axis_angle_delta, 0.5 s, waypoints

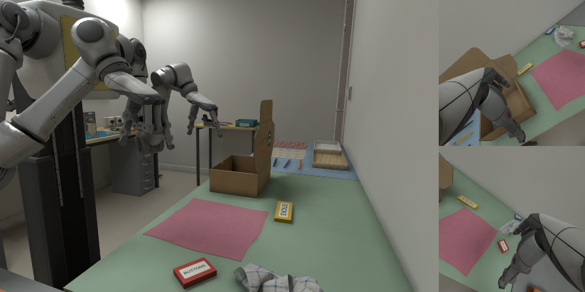R 507 -237 248, 0 0 -100, 100 0 0, 71, tips 9 -10 133, 16 108 136, 7 47 81, -10 42 75. L 469 129 217, 0 0 -100, -100 0 0, 74, tips 9 10 133, 16 -112 134, 7 -47 80, -11 -44 71. Base. Camera 851 -684 344, -36 91 -19, 93 37 0

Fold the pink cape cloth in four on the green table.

right position: 2.1 1.8 -1.2; rotation: 0.00 0.01 1.00 8.1; gripper: 5.9; thumb: 0.2 1.1 0.1; index: 0.0 -0.7 0.0; ring: 0.0 0.1 -0.3
left position: 0.2 -2.1 -0.9; rotation: 0.01 0.01 -1.00 9.1; gripper: 5.7; thumb: 0.2 -1.1 0.1; index: 0.0 1.4 0.1; middle: 0.0 0.0 0.0; ring: 0.0 0.1 0.0
base: 0.0 0.0 0.0
